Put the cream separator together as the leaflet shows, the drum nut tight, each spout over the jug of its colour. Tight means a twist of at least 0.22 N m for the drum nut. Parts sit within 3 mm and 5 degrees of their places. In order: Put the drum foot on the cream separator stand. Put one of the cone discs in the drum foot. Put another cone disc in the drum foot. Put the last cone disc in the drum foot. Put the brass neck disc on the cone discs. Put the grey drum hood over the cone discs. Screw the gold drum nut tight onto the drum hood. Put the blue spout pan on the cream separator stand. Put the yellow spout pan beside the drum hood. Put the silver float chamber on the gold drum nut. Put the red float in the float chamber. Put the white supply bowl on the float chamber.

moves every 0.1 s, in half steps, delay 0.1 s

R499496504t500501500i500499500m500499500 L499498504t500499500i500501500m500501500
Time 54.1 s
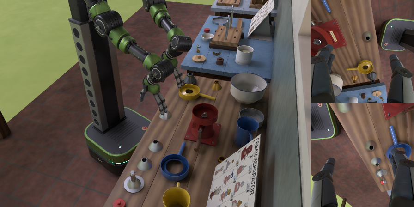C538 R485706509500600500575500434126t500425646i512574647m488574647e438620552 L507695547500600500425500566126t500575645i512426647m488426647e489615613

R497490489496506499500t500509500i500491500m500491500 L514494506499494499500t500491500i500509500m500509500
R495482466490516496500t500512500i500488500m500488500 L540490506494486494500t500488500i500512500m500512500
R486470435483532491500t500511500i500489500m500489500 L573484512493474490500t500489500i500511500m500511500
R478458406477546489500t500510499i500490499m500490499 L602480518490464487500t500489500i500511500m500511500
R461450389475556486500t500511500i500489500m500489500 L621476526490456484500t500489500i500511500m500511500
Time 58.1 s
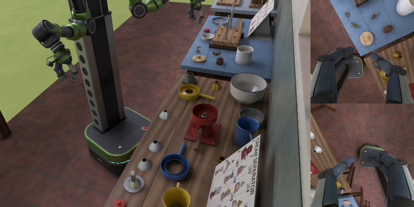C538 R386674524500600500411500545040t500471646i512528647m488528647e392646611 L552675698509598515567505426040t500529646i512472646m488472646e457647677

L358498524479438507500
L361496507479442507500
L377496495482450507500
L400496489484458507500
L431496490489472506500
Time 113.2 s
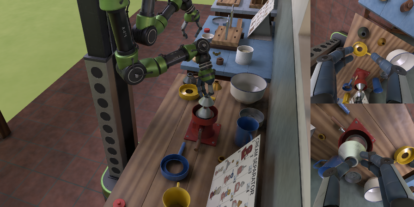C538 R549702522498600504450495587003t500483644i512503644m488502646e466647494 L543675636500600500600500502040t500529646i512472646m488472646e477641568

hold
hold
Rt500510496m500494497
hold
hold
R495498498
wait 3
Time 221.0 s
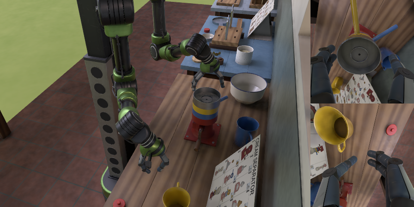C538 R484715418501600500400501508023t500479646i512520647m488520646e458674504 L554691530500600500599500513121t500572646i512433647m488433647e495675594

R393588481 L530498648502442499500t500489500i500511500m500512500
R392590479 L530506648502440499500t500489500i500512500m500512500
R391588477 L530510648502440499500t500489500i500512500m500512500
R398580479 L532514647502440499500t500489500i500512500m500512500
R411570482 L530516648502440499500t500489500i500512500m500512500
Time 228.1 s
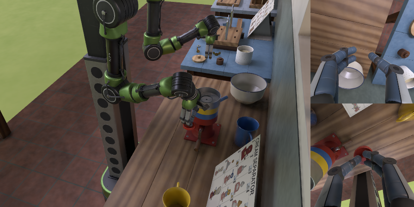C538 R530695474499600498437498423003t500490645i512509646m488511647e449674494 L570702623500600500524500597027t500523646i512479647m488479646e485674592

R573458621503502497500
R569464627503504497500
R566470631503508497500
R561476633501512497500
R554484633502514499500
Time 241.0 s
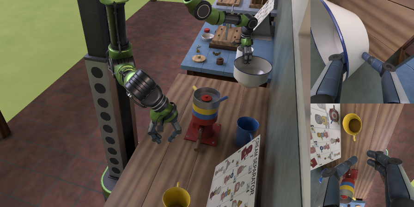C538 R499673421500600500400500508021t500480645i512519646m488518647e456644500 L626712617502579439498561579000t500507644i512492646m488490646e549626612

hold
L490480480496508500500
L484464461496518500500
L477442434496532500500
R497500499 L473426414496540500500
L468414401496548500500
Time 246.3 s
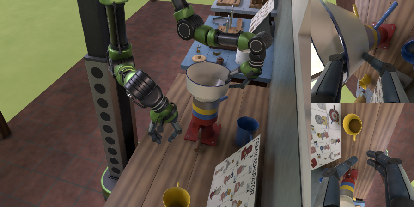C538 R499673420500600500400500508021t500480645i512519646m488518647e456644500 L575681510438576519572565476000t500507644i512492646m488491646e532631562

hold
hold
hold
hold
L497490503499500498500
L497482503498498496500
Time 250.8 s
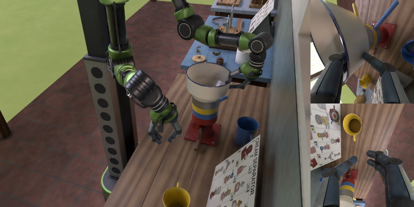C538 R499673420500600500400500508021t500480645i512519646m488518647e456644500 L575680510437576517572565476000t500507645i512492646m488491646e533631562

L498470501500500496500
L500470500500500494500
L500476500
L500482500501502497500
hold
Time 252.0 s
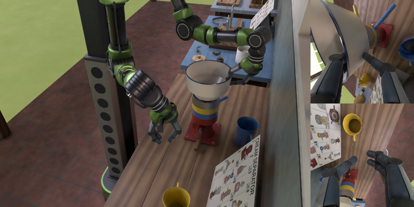C538 R499673420500600500400500508021t500480645i512519646m488518647e456644500 L576676510441579517575561476000t500507645i512492646m488491646e531632562

L499508503
L499510503
L499512503500500504500
L499512503
L499512503
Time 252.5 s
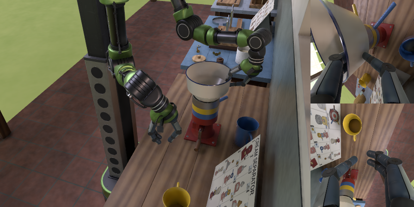C538 R499673420500600500400500508021t500480645i512519646m488518647e456644500 L576678510440578517574562475000t500507645i512492646m488491646e531632562

L499512503
L497514503
L497496503
hold
hold
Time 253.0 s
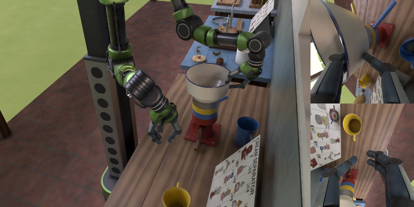C538 R499673420500600500400500508021t500480645i512519646m488518647e456644500 L576680510440578517574563475000t500507645i512492646m488491646e531632562

hold
hold
hold
L500486504
L498478505502500504500
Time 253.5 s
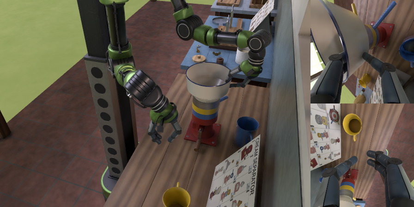C538 R499673420500600500400500508021t500480645i512519646m488518647e456644500 L576678510440578517574562475000t500507645i512492646m488491646e531632562

L498476505
L497480503
hold
hold
L499494503
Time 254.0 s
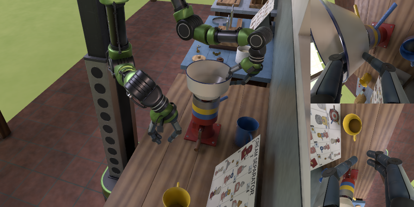C538 R499673420500600500400500508021t500480645i512519646m488518647e456644500 L576675510440578517574563476000t500507645i512492646m488491646e532632562

hold
L499496503
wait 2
L499502503500498504500
L501506502
L501510502
L501512502
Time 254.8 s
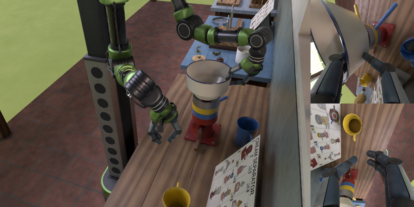C538 R499673420500600500400500508021t500480645i512519646m488518647e456644500 L576676510439577517574563476000t500507645i512492646m488491646e532631562

L500512500
L500512500
L499512503
L499512503
L499512503
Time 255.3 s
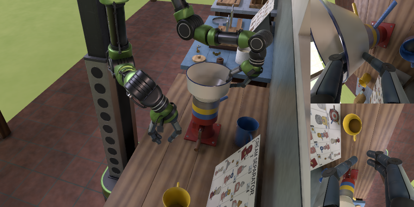C538 R499673420500600500400500508021t500480645i512519646m488518647e456644500 L576679510439577516574563476000t500507645i512492646m488491646e532631562

L499508503
hold
hold
L499496503
hold
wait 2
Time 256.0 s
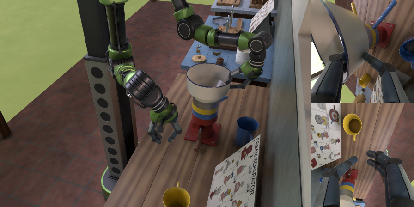C538 R499673420500600500400500508021t500480645i512519646m488518647e456644500 L576680510439577516573564476000t500507645i512492646m488491646e532631562

L499500503t500483492i500522487m500522488
L497502503499500498500t500492497i500511495m500510496
Lt500501500i500499500m500499500
Lt500502500i500498500m500498500
Lt500504500i500498499m500498499
Lt500504500i500498499m500497499
Lt500512501i500491500m500491500
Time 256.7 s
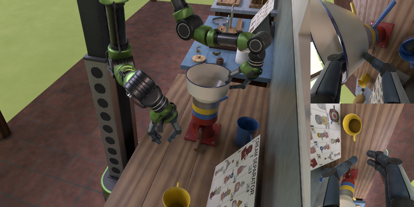C538 R499673420500600500400500508021t500480645i512519646m488518647e456644500 L576681510439578516574563476005t500510645i512489646m488487646e532632562

L499500503t500511500i500490500m500491500
Lt500508500i500493500m500495500
L499498503i500497500m500499500
L499480503
L499456503
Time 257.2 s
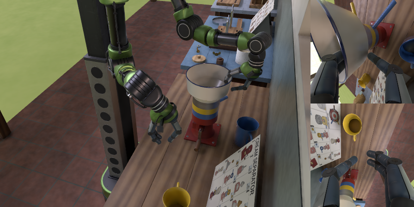C538 R499673420500600500400500508021t500480645i512519646m488518647e456644500 L576681510439578516574563476024t500521645i512480646m488480646e532632562

L498434501
L498420501
L498412501
L500412504500498500500
L506432530498492496500
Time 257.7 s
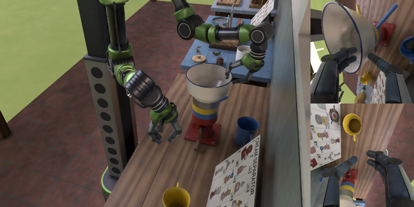C538 R499673420500600500400500508021t500480645i512519646m488518647e456644500 L576667510439578516574563476024t500521645i512480646m488480646e533630561

L515460563499482492500
L521490599498470486500
L522510623499462481500
L518520640497458477500
L512524646499456477500
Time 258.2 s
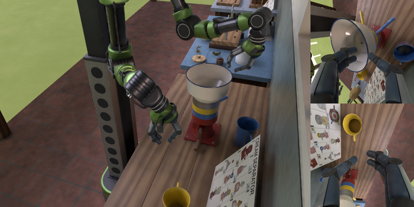C538 R499673420500600500400500508021t500480645i512519646m488518647e456644500 L580662525445583505582556488024t500521645i512480646m488480646e528636572

L506524647501454476500
L498522648503452475500
L491520646505450476500
L482516648507448475500
L477514645510444477500
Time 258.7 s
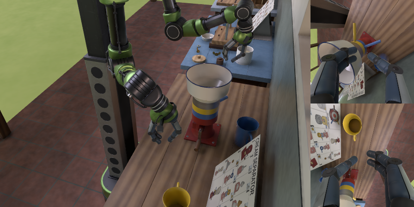C538 R499673420500600500400500508021t500480645i512519646m488518647e456644500 L581667553460591490590541517024t500521645i512480646m488480646e512643588

L471512646512442478500
L466508645515440479500
L464506644515438479500
L464506644518434480500
L463506642518432482500
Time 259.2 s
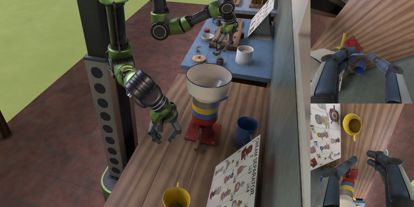C538 R499673421500600500400500508021t500480645i512519646m488518647e456644500 L576669582480597485579525556024t500521645i512480646m488480646e493645594

L466506644521428483500
L468506643523426486500
L475508635523430488500
L481510624522436491500
L489510600519450494500
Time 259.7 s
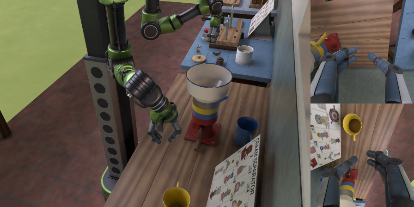C538 R499673421500600500400500508021t500480645i512519646m488518647e456644500 L570671610497600492545509589024t500521645i512480646m488480646e483644593

L496510575514462497500
L500506548510476498500
L501506530506486500500
hold
hold
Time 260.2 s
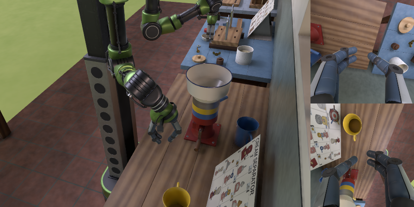C538 R499673421500600500400500508021t500480645i512519646m488518647e456644500 L569672623499600499525501597024t500521645i512480646m488480646e485644592

L499500503
hold
hold
hold
hold
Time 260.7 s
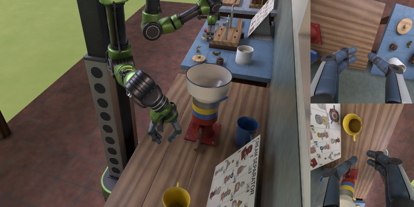C538 R499673421500600500400500508021t500480645i512519646m488518647e456644500 L569673623499600500524500597024t500521645i512480646m488480646e485644592

hold
hold
hold
hold
hold
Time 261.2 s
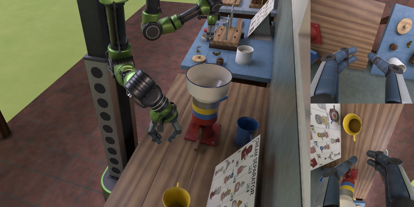C538 R499673421500600500400500508021t500480645i512519646m488518647e456644500 L569673623499600500524500597024t500521645i512480646m488480646e485644592

done
